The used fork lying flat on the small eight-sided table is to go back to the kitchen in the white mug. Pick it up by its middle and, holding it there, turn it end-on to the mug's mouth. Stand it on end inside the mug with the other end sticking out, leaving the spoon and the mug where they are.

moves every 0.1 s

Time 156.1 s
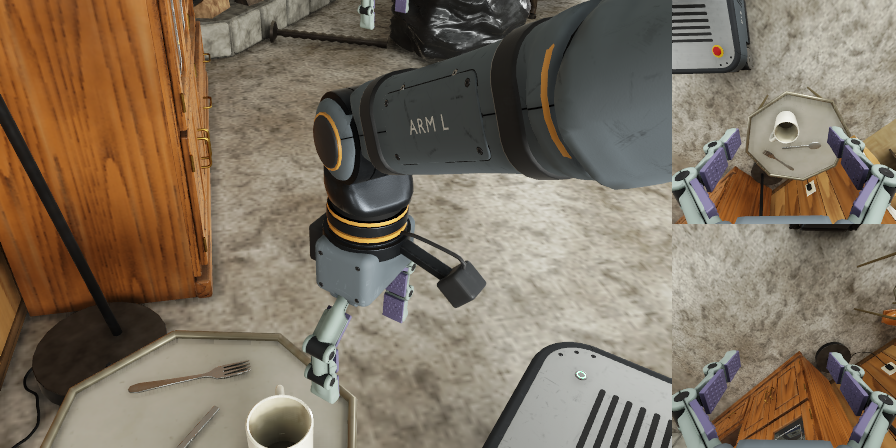C535 R521580522500600500443500418106e588528476 L505605348500600500443500418106e542506289

R501499500 L501498500500500500460
L495499504500498501460
L486502512500494502460
L475505523500488503460
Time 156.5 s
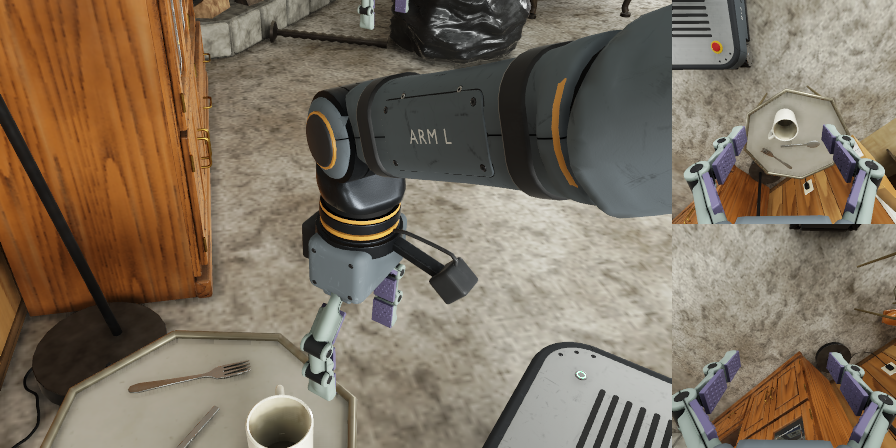C535 R521580522500600500443500418106e588527476 L502606350499600500445500416089e545511289

L465508534501484504460
L459509542501481504460
L455510547501479504470
L454510548500478505500
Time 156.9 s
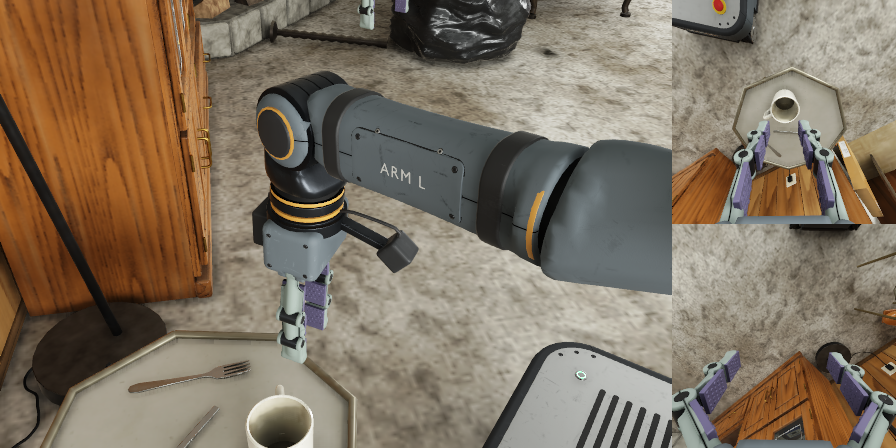C535 R521580522500600500443500418106e588527476 L489609361496600501463499407038e553539305

L453510549500478505500
L453509548500478505500
L453509548500478506500
L452509548500479506500
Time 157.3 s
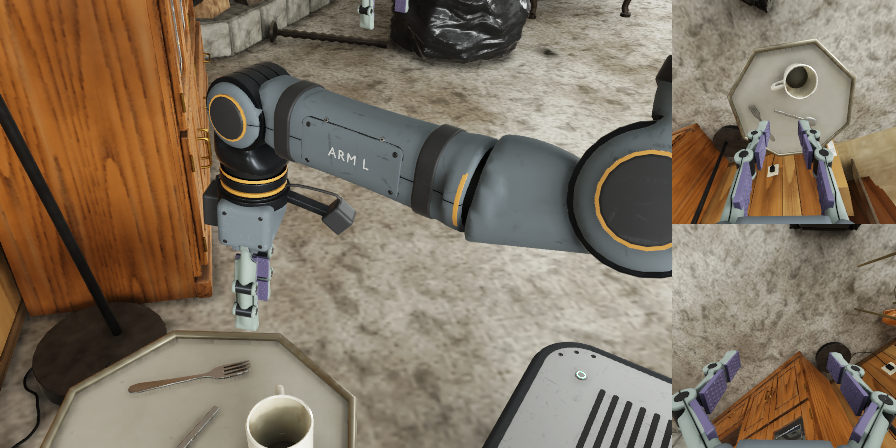C535 R521580522500600500443500418106e588528476 L476612374492600500483498401038e549551330

L452509548501479506500
L452509547501479506500
L452509546501478506500
L455508543500480506500
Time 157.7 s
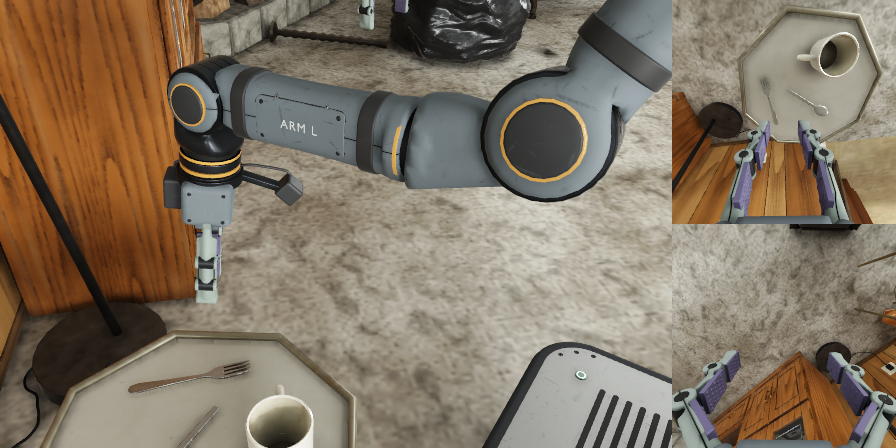C535 R521580522500600500443500418106e588528475 L459616390487599498509499400038e540550352

L461506538500482505500
L472503528500487505500
hold
hold
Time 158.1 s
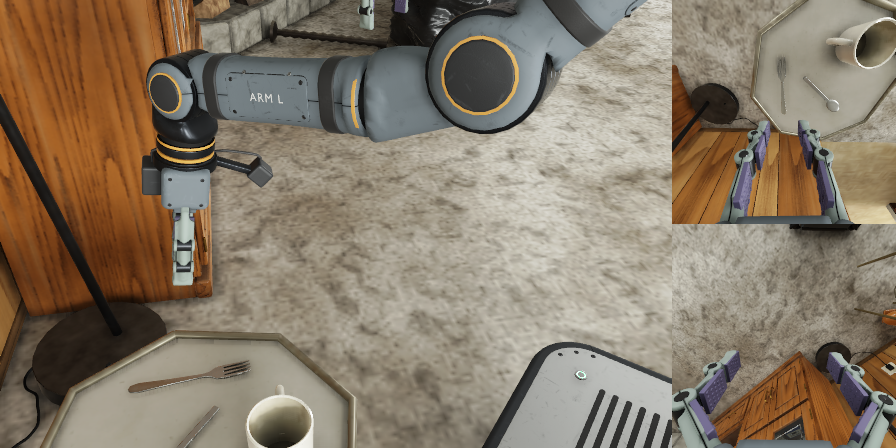C535 R521581522500600500443500418106e588528475 L451618399484599495523499403038e531543365

hold
L500499500
hold
hold
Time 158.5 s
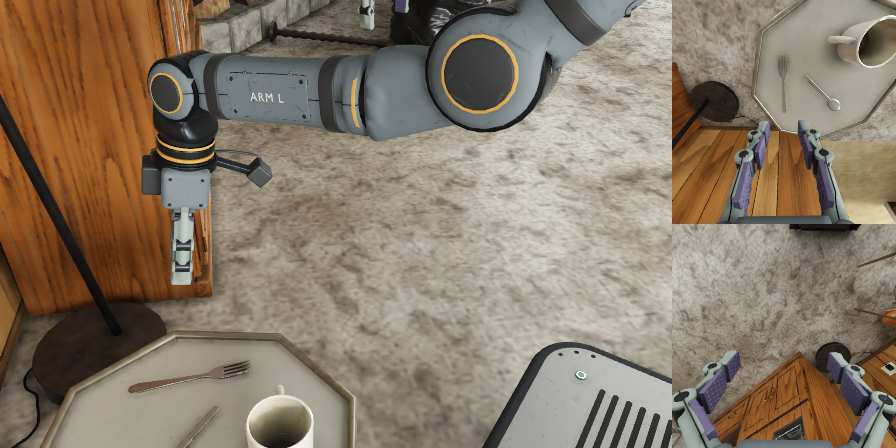C535 R521580522500600500443500418106e588528475 L450618399483598495523500403038e531543366

hold
hold
hold
L501497499
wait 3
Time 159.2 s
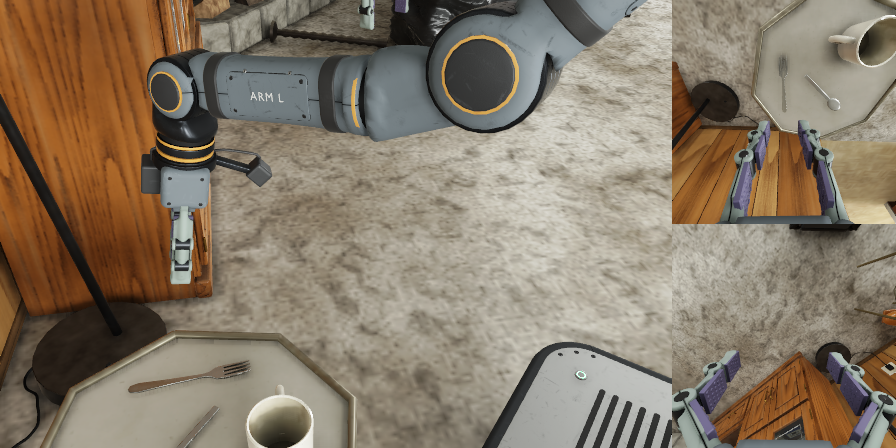C535 R521580522500600500443500418106e588528476 L450617399483598496523500403038e531543366

hold
R502500499 L501500499
R502505499e499504501 L501505499e498503502
R502511499e499510501 L501511500e498510502
R501519500e499518501 L501518500e498518502
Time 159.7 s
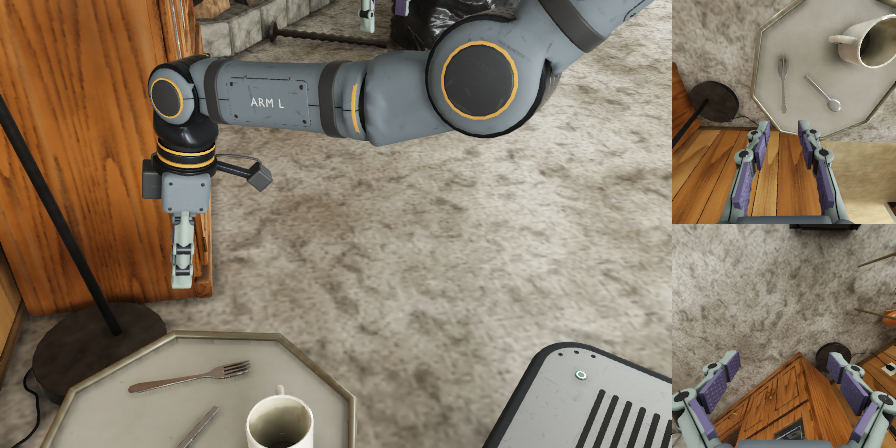C535 R521582522500600500443500418106e588529475 L450619399483598495523500403038e531544366

R501526500e499523501 L501525500e498523502
R501532500e499525501 L501531500e497525503
R501533500e499526501 L501533500e497525503
R501531499e499527501 L501531500e497526503
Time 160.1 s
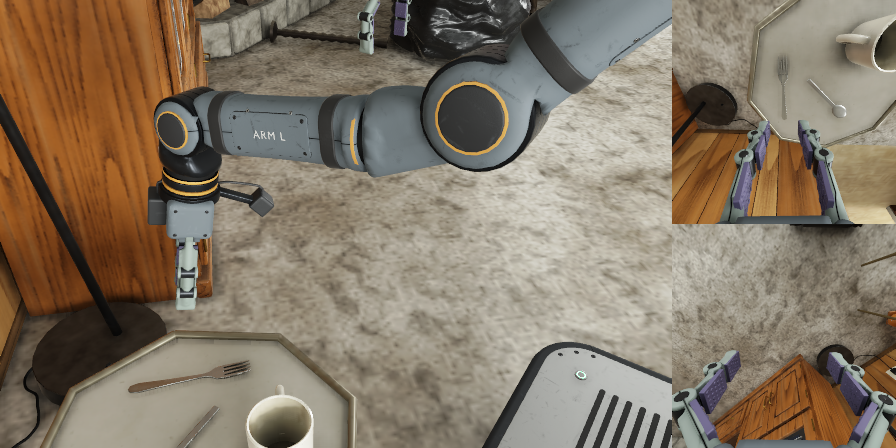C535 R521592522500600500443500418106e588537475 L450629399483598496523500403038e531552366

R501529500e499527501 L501529500e498527502
R501528499e499527501 L501528500e498528502
R501528499e499527501 L501528500e498528502
R501528499e499527501 L501528499e498527502
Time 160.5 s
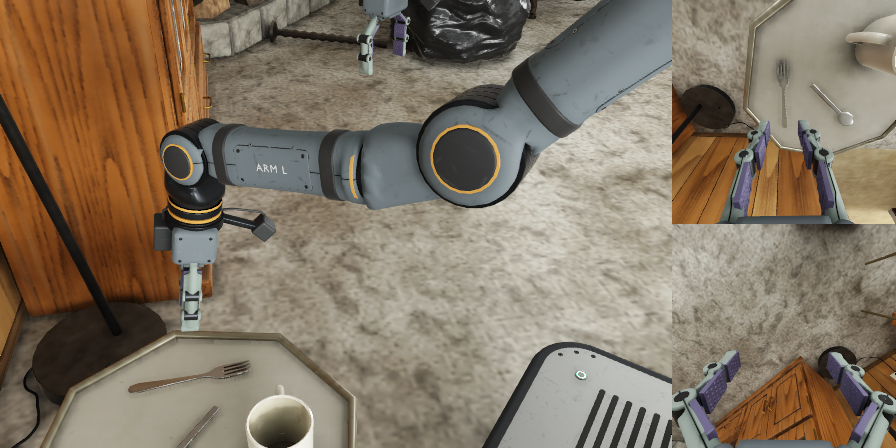C535 R521602522500600500443500418106e588546475 L450639399483598496523500403038e531561366

R501527500e499527501 L501527499e498527501
R501527500e499527501 L501527499e498527501
R501527500e499527501 L502527500e498528501
R501527500e499527501 L502527500e498528501
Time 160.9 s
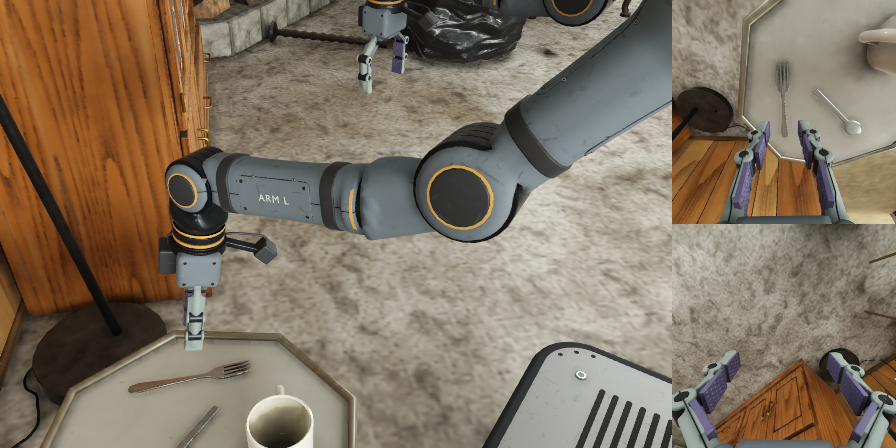C535 R521611522500600500443500418106e588555475 L450648399483598496523500403038e531570366

R501528499e499527501 L501528500e498527502
R502528499e499527501 L501528500e498527502
R501527499e499527501 L501527500e498527501
R501528500e499527501 L501527500e498527501
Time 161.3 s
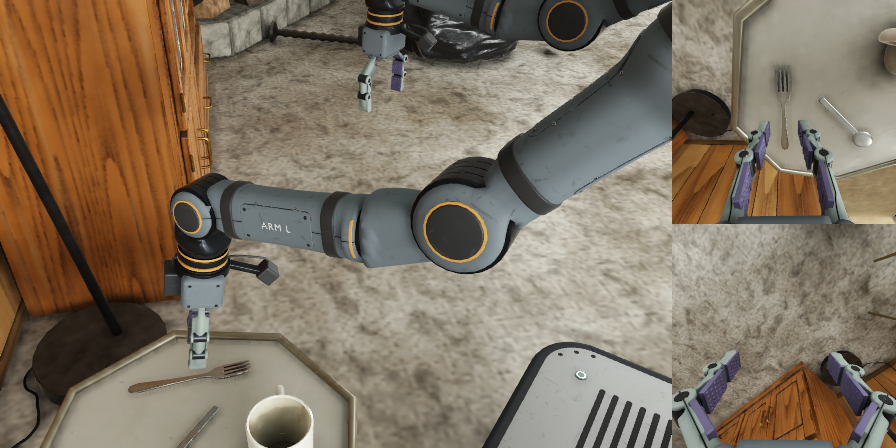C535 R521620522500600500443500418106e588564475 L450657399483598496523500403038e531579366

R501526500e499527501 L501526499e499528501
R501523500e499527501 L501522499e499529500
R501517500e499522501 L501516499e499524499
hold
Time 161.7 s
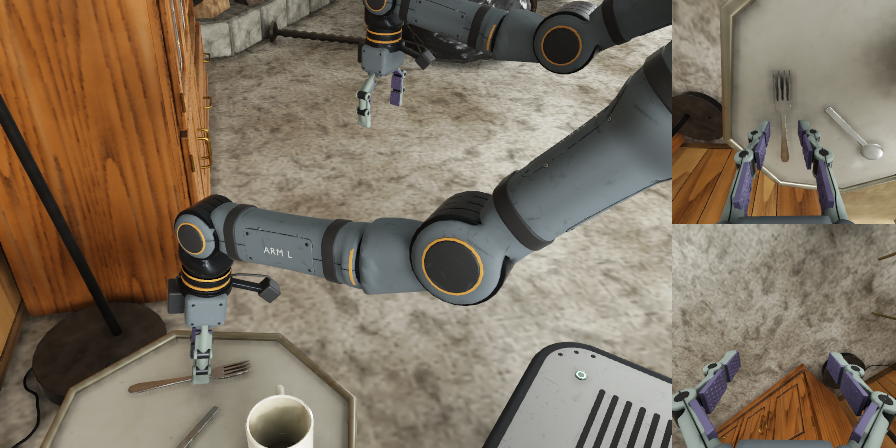C535 R521626522500600500443500418106e588573476 L450663399483598495523500403038e531588366

hold
hold
hold
L501500500
L500501500
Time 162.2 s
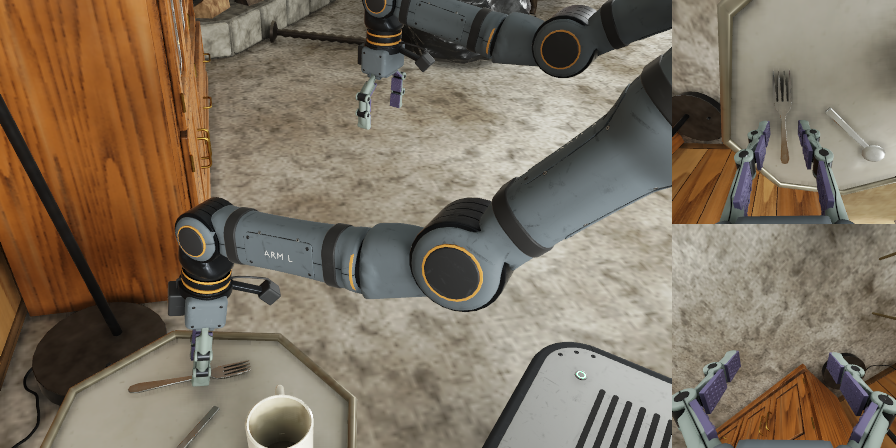C535 R521627522500600500443500418106e588574476 L450664399483598496523500403038e531590366

R501499499 L500503500501499500500
L500505500
L500505500
L500506499
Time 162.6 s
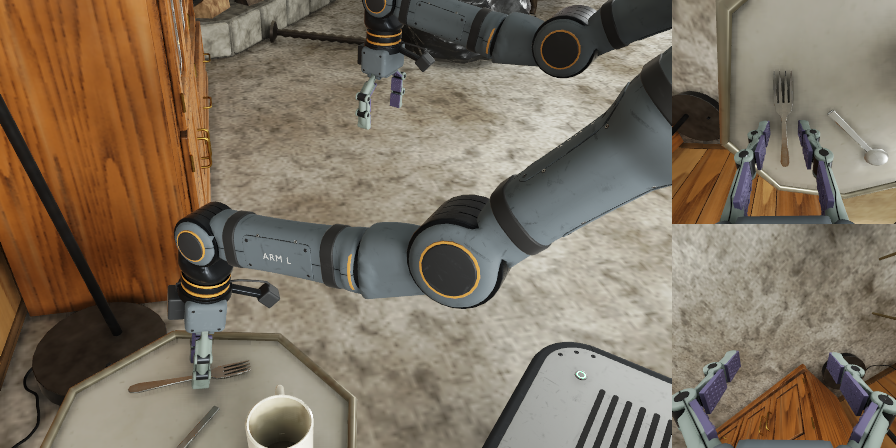C535 R521627522500600500443500418106e588574476 L450666399483598496524500403038e530589366

L501506499
L501506500
L501506500500500500500
L501499500
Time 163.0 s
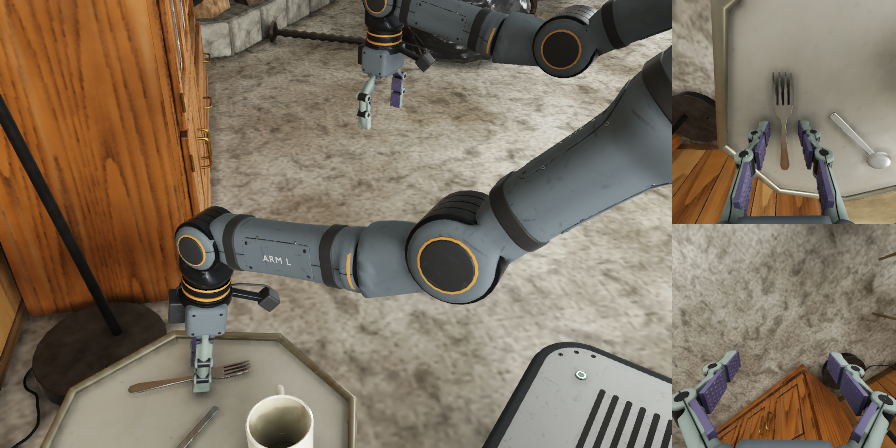C535 R521627522500600500443500418106e588574475 L450667399483598496524500403038e530588367

hold
hold
hold
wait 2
L501499500500500500490
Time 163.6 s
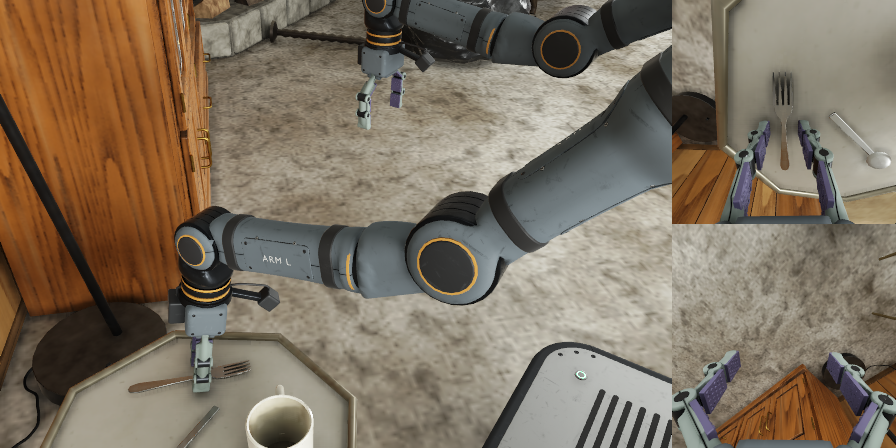C535 R521627522500600500443500418106e588574476 L450667399483598496524500403038e530588367

L501499500500500500490
L501498500500500500490
hold
L500499499500500500470
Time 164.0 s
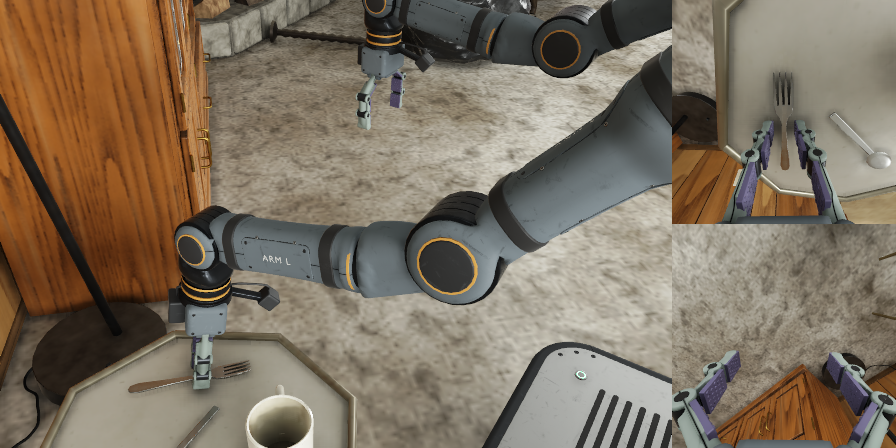C535 R521627522500600500443500418106e588574476 L450667399483599496524500403028e530588367

hold
hold
L501499500
hold
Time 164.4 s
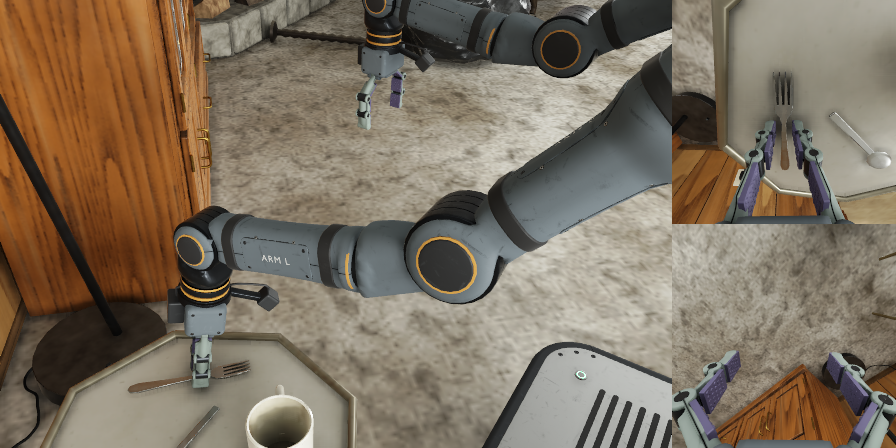C535 R521627522500600500443500418106e588574476 L450667399483599496524500403022e530588367

hold
hold
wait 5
L502484500501499499500
L502468500503497497500
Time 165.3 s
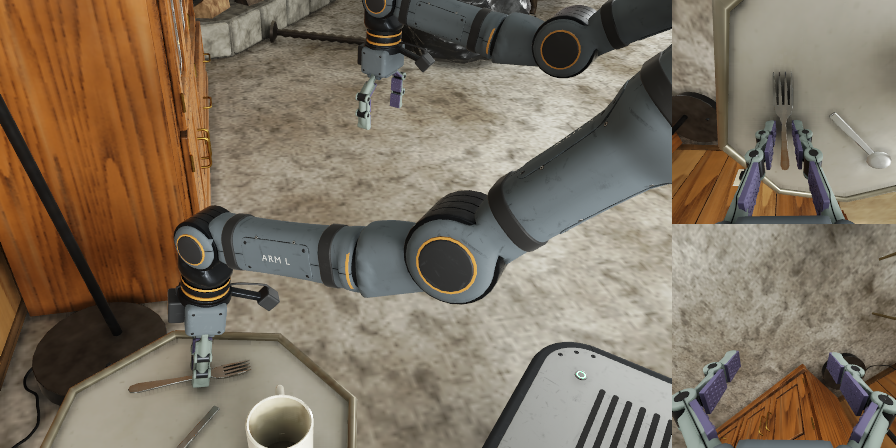C535 R521627522500600500443500418106e588574475 L450667399484599496524500403022e530588367

L501453500507494493500
L503447499511491489500
L504447498514490486500
L507449495515489485500
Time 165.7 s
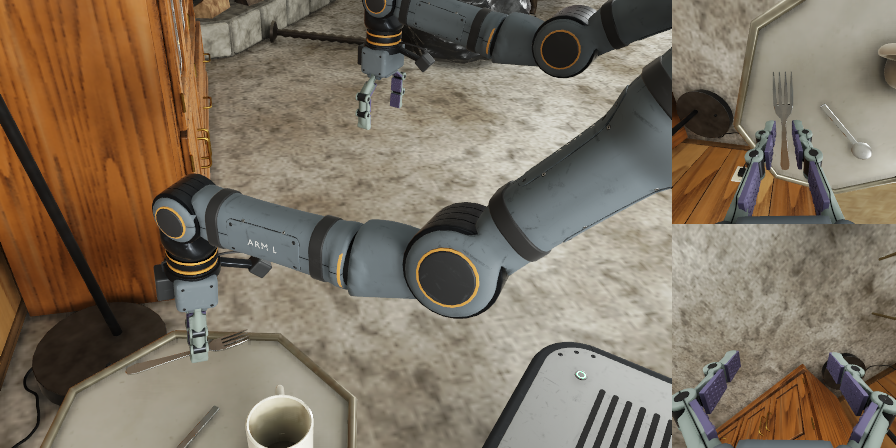C535 R521627522500600500443500418106e588574476 L450655399490600503531505405022e528588361

L510452492515488484500
L513455488516488484500
L516459484516488483500
L519463481516488483500
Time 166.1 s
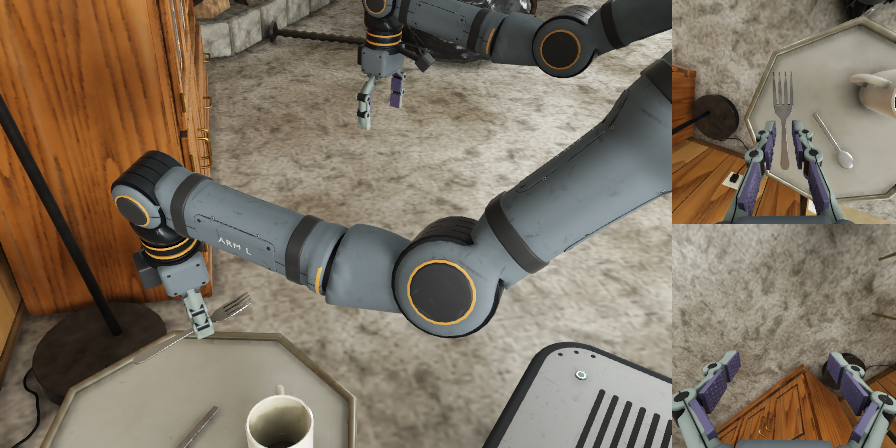C535 R521627522500600500443500418106e588574476 L454639396507598520546515412022e525586352

L521466479516488483500
L523470477516488484500
L524473475516488484500
L525476473516487484500
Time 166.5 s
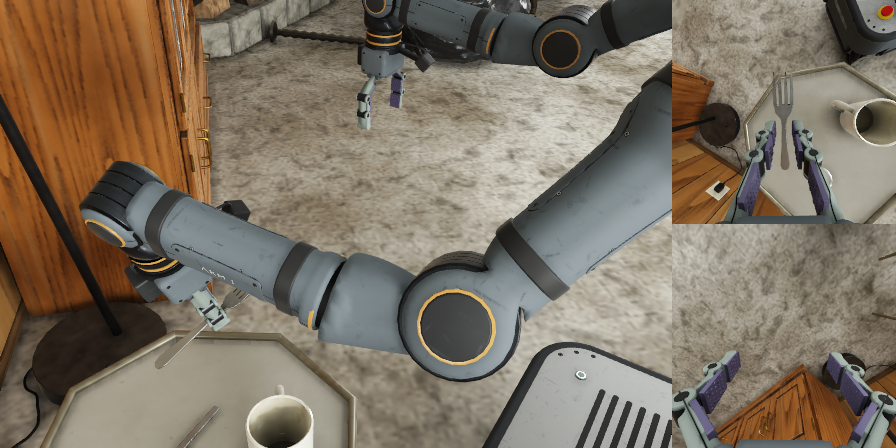C535 R521627522500600500443500418106e588574476 L460630389519591538560520422022e525584338

L526478472516487484500
L527481472516487483500
L527483472516488483500
L527485472516488483500
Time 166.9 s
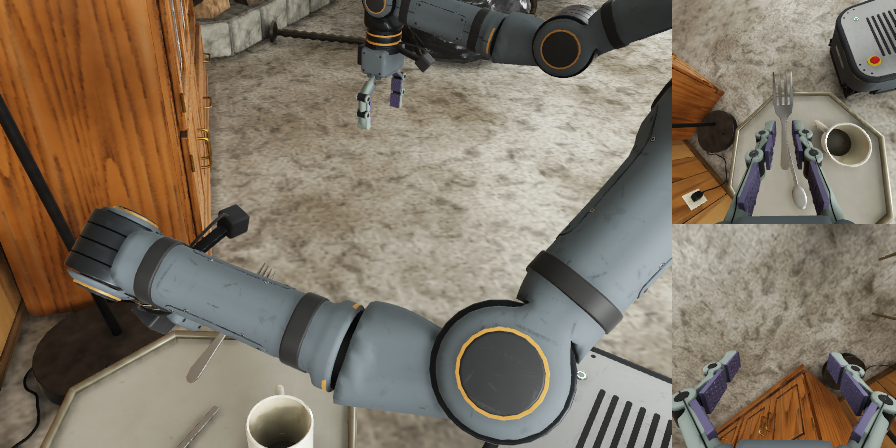C535 R521627522500600500443500418106e588574476 L468624381527579555573520435022e529580320

L526486473516488484500
L525488473516488484500
L523489475516487484500
L521491477516487484500
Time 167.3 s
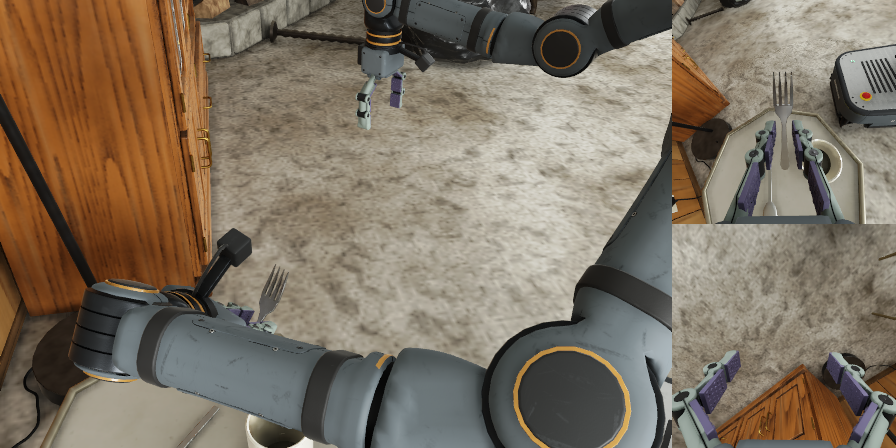C535 R521627522500600500443500418106e588574476 L476621373531563571584517448022e534572305

L519492479516487484500
L517494482516488484500
L514495485516488485500
L511496488515488485500
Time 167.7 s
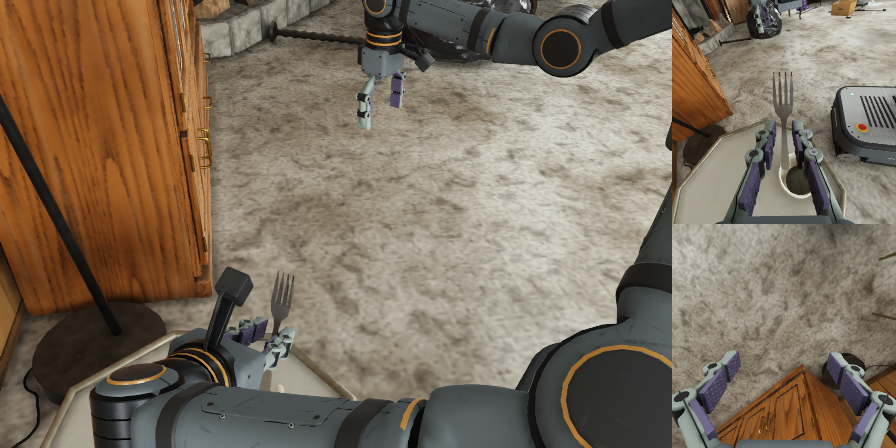C535 R521627522500600500443500418106e588574476 L481619367530545584592509462022e538566298

L508496492514489487500
L505497495512491489500
L503497498508494492500
L502498499
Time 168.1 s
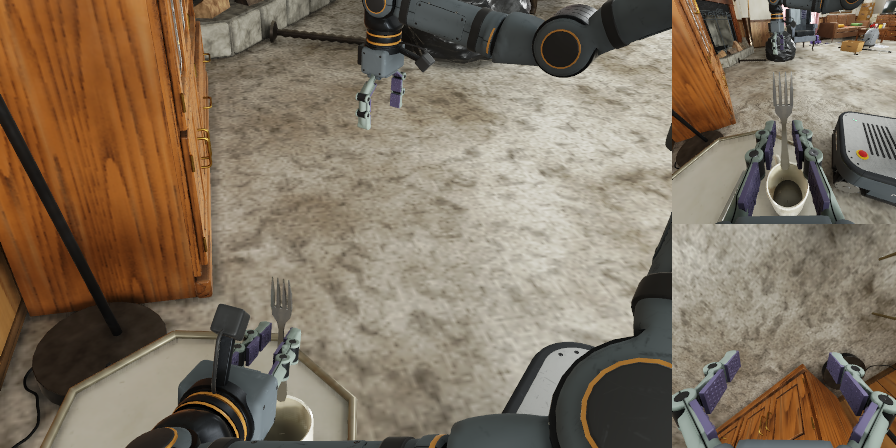C535 R521627522500600500443500418106e588574476 L483619365525529592596501473022e540567297

hold
hold
hold
L502507500
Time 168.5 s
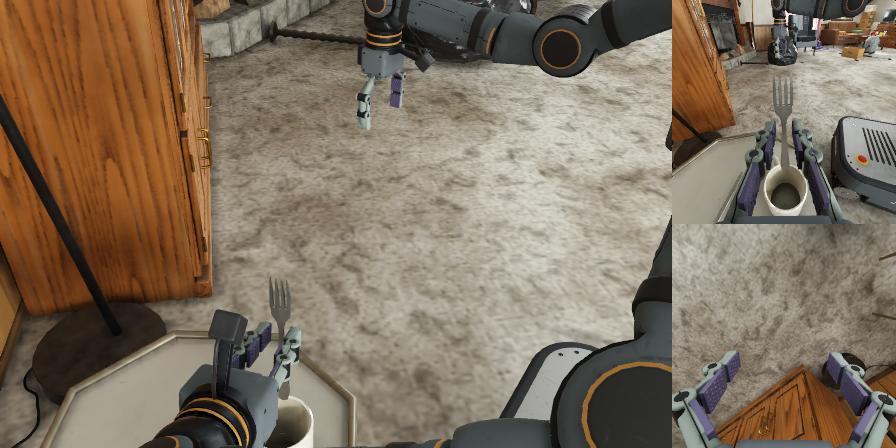C535 R521627522500600500443500418106e588574476 L483619365525527593597499474022e540568297

L502517500500500501500
L503530500
L502539501
L502544502
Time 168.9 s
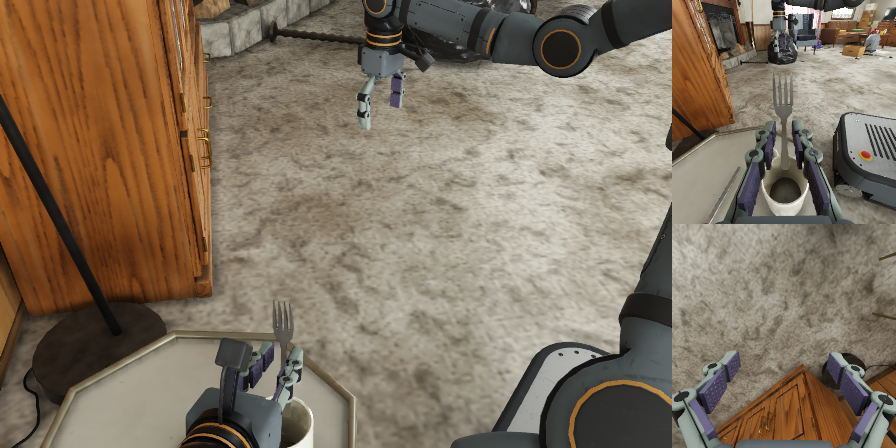C535 R521627522500600500443500418106e588574476 L483628364525527593597500474022e541575301

L502544503
L502539503
L503532503
L502524502
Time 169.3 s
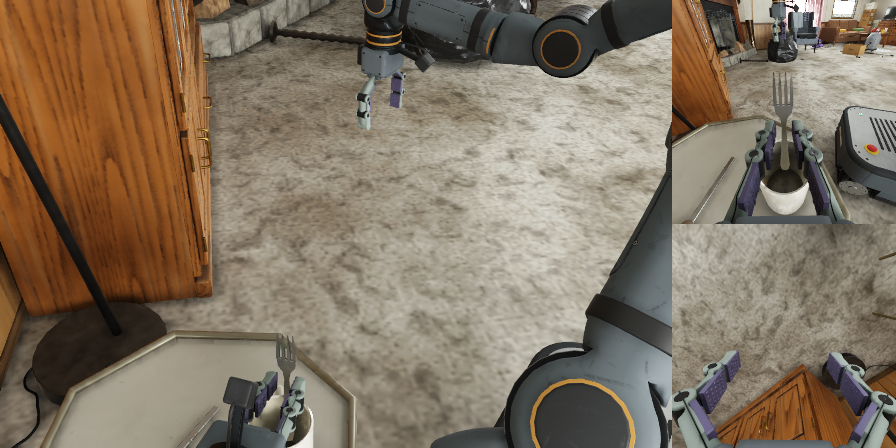C535 R521627522500600500443500418106e588574476 L483640365525527593597500474022e540583312

L502518502
L502512501
L501507501
L501504500
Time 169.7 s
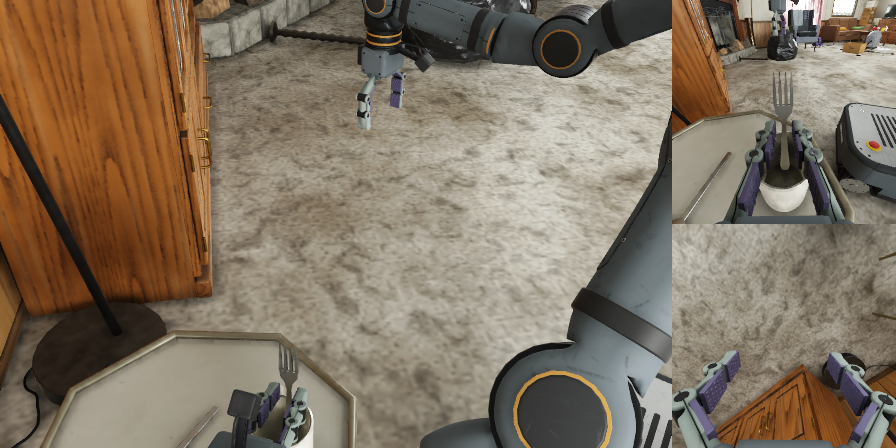C535 R521627522500600500443500418106e588574476 L483644365525527593597500474022e538585316

hold
hold
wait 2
L501499500499500500519
hold
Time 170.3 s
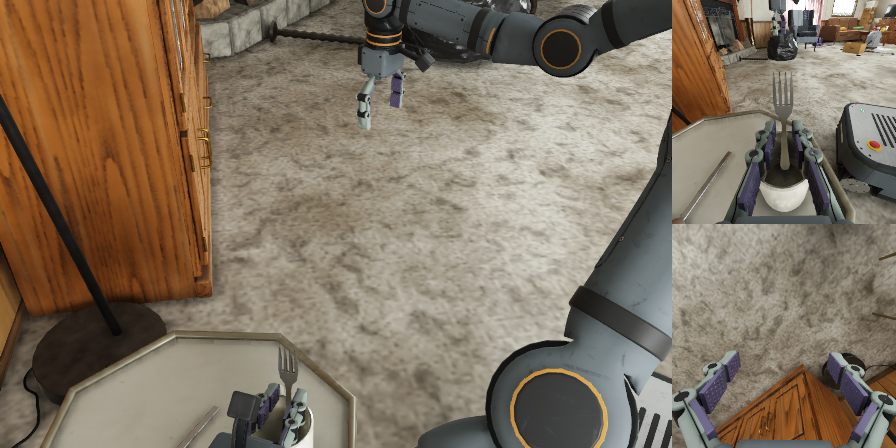C535 R521627522500600500443500418106e588574476 L483645365525527593597500474022e538586317

hold
hold
hold
hold
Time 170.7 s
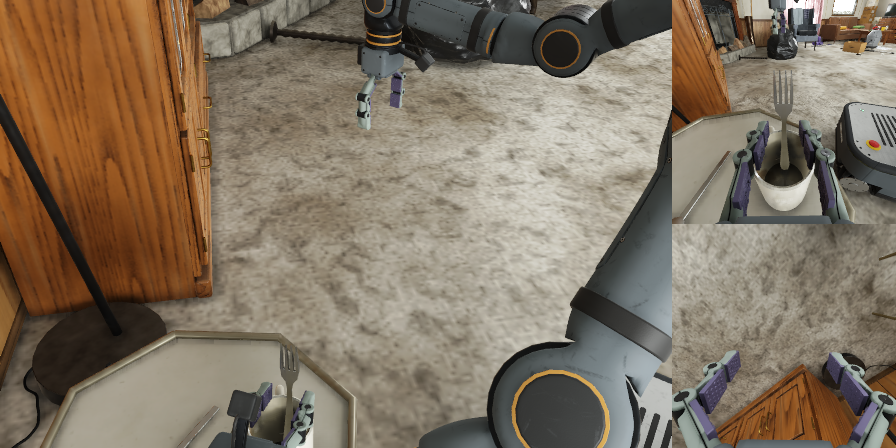C535 R521627522500600500443500418106e588574476 L483645365525528593597500474041e538586316

L500497497500500500522
L498495490
L495489479500500500540
L493482468500500500540
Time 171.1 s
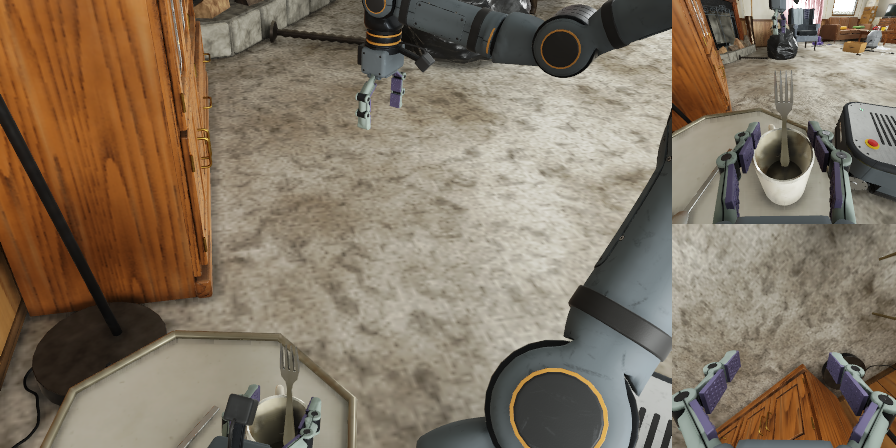C535 R521627522500600500443500418106e588574476 L483644363525528593597500474070e537585316

L491474460500500500536
L490468457
L491467460
L493469469
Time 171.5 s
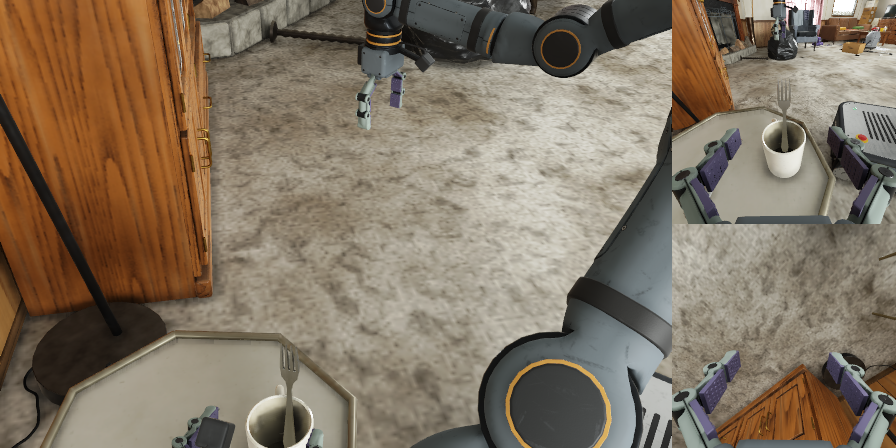C535 R521627522500600500443500418106e588574476 L480637352525528593597500474106e534579312

L496476479
L499484489501500500500
hold
L501496499
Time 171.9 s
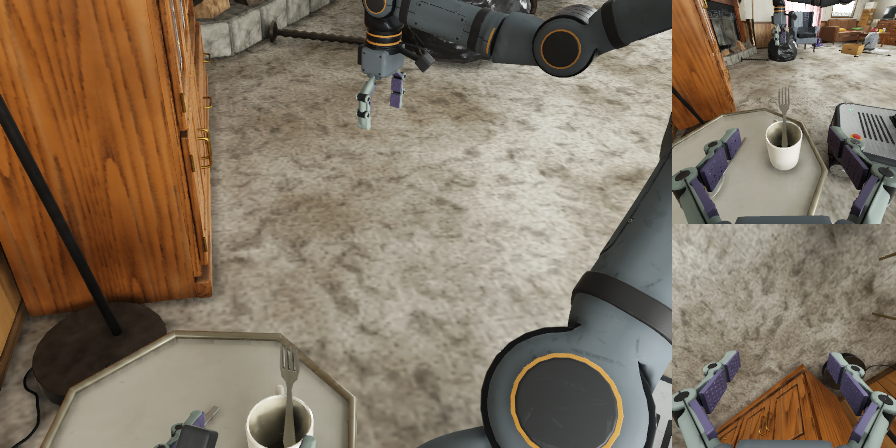C535 R521627522500600500443500418106e588574476 L478630345525528593597500474106e534576309

hold
hold
hold
hold
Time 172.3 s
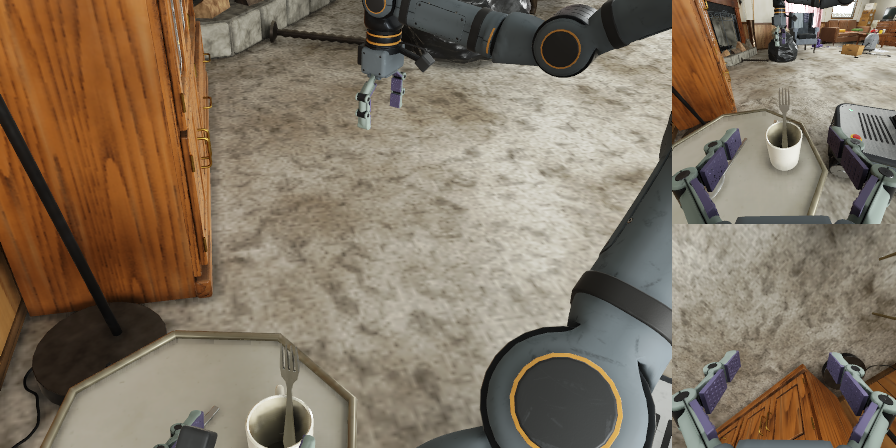C535 R521627522500600500443500418106e588574476 L478630345525527593597500474106e534576309

hold
hold
hold
hold
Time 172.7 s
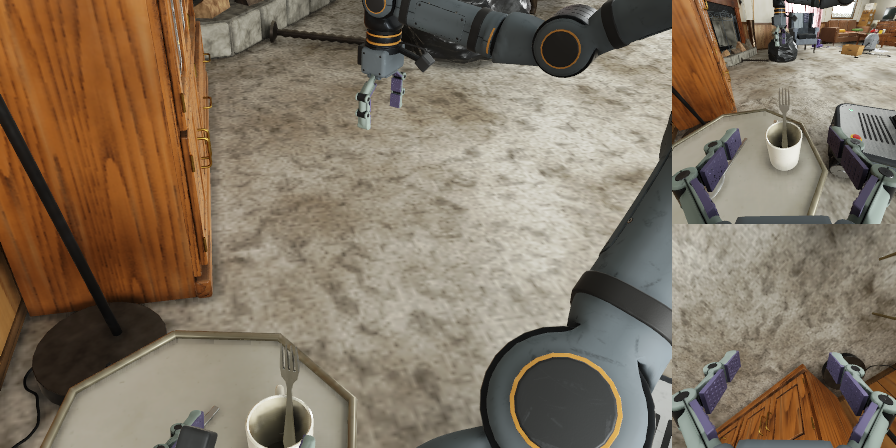C535 R521627522500600500443500418106e588574476 L478630345525527593597500474106e534576309

done
